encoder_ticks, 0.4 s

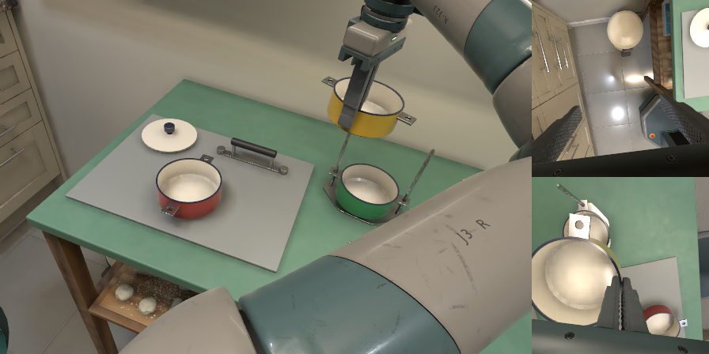R joints 104 47 -88 87 -80 103 -27, 645 -331 245, 0 1 -100, -94 35 1, 4. L joints 134 52 -119 90 116 -97 33, 587 404 330, 0 0 -100, 0 -100 0, 128. Torso joints 628. Base. Camera 82 -320 584, 72 15 -68, 31 -94 13
3235,2580,1051,3043,1138,3218,1736,4,3576,2638,692,3070,3365,939,2421,128,628,0,0,2048

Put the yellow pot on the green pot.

3227,2625,1047,2957,1099,3227,1463,0,3576,2638,692,3069,3365,939,2420,128,628,0,0,2048
